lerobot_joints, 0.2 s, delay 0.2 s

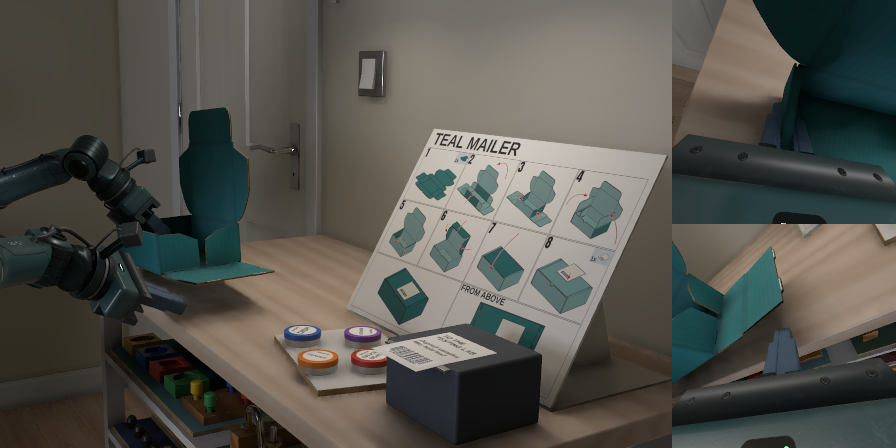R joints 10 58 -54 125 -24 -50 104, 440 -214 874, 88 13 -45, -3 -94 -35, 0. L joints 32 23 -45 104 11 -77 51, 550 107 895, 67 -8 -74, 0 -99 10, 9. Torso joints 431. Base. Camera 43 -1301 1204, 51 84 -18, 86 -52 1
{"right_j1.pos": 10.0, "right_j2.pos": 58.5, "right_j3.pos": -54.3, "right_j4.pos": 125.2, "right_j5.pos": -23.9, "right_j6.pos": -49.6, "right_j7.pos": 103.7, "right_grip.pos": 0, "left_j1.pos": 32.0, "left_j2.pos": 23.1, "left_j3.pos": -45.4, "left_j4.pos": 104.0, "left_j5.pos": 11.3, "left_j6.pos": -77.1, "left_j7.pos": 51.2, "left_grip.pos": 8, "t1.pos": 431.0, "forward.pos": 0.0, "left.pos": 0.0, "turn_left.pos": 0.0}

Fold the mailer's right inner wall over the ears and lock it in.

{"right_j1.pos": 8.9, "right_j2.pos": 55.8, "right_j3.pos": -48.0, "right_j4.pos": 122.5, "right_j5.pos": -29.4, "right_j6.pos": -42.0, "right_j7.pos": 118.6, "right_grip.pos": 11, "left_j1.pos": 32.0, "left_j2.pos": 22.6, "left_j3.pos": -46.3, "left_j4.pos": 103.0, "left_j5.pos": 10.2, "left_j6.pos": -77.1, "left_j7.pos": 51.1, "left_grip.pos": 0, "t1.pos": 432.0, "forward.pos": 0.0, "left.pos": 0.0, "turn_left.pos": 0.0}
